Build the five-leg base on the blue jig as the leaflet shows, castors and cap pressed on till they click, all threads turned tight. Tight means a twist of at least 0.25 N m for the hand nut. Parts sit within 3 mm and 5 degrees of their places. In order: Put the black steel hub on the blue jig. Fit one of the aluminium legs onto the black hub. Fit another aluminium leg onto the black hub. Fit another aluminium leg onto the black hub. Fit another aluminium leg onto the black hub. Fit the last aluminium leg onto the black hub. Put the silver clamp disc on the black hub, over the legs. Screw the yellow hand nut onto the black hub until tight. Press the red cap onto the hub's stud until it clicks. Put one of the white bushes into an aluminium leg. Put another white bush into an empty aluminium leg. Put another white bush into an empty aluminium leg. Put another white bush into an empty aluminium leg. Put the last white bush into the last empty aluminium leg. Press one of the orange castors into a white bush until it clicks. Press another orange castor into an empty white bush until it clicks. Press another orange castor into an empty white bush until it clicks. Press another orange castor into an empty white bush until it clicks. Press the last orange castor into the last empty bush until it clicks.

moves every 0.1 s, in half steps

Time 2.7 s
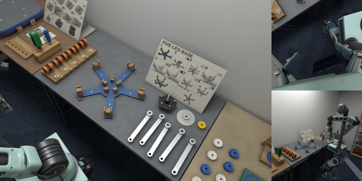C554 R366686373500600500565500424138e378616285

hold
Re492508499
Re478518497
hold
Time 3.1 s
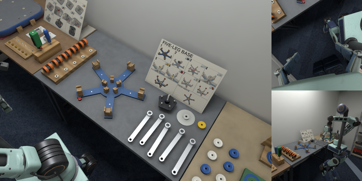C554 R366686373500600500565500424138e376618285

hold
hold
B502501500
B511506502
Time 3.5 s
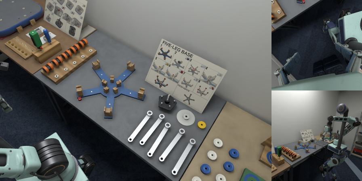C554 R366686373500600500565500424138e375618285

B525513505
B538519507
B546524509
B549526510
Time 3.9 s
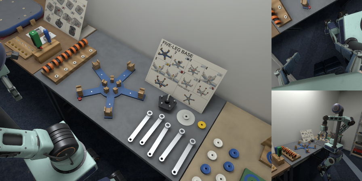C554 R371686390500600500567500426138e382618299

B546524509
B539520507
B527514505
B513507503
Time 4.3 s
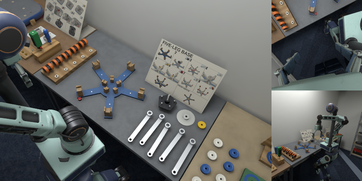C554 R376686405500600500568500427138e389618317

hold
hold
hold
hold
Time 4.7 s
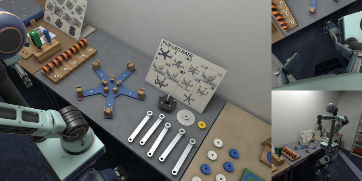C554 R376686405500600500568500427138e389618317

hold
R520504503
R542508506e492506499
R570512510500498500500e468524501
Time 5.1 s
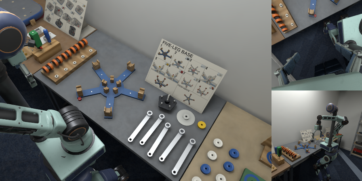C554 R382687405500600500569500427138e389618317

R592518515e452536514
R601520527e445536540
R598520536499498498500e448528560
R565514529e468516550
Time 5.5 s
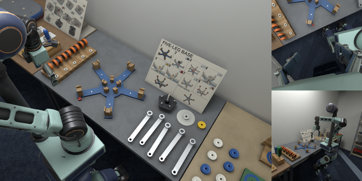C554 R403691411499600500570500428138e378625325

Re487506520
R503500500
hold
hold
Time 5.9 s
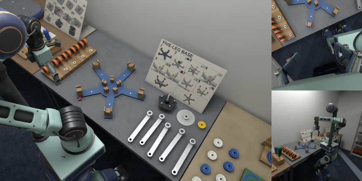C554 R404691412500600500570500428138e377625328

R469492469499496496460
R436486438497490492460e494534432
R422482424497488492460e496540422
R427482427498488497460e504536426
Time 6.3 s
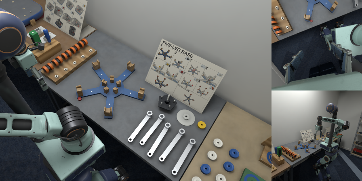C554 R391688399505600499575496433105e376631316

R433482425499488498460e512532430
R433482422497488500460e532512430
R438480422500488503460e556492432
R445478421499488506470e572478436
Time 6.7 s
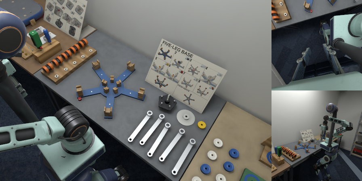C554 R377684383505600500580496441047e383635299

R451478419499488506500e579474442
R455478418501488504500e576482447
R468478419502488503500e576486452
R482478421501486502500e576490457
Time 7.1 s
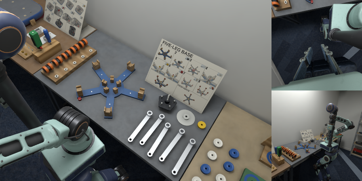C554 R368679365503600502586499448039e399632287

R496476422503484500500e576496457
R507476424506484498500e584496461
R520478424508482497500e583506460
R532476430510480497500e588508463
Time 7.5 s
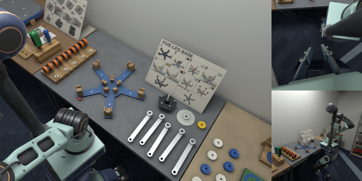C554 R371674348504600509592500460039e417632277

R541476439512480496500e595506470
R549476445513480498500
R556474455513480500500
R565472460511480502500e602518485
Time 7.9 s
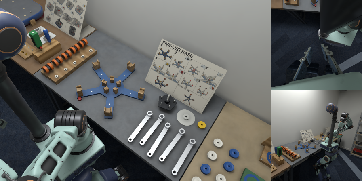C554 R380669338502598519596503473039e437637270

R572472473508480504500e617506502
R577472482506478508500
R580472492506480508500e600522507
R583470500507482510500e614516524
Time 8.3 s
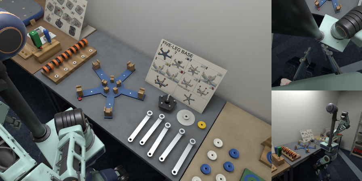C554 R399662333491596525599511491039e462641270

R587468509509484508500e610520529
R592468518513486508500e591532524
R589472528515490506500
R592474538514496505500
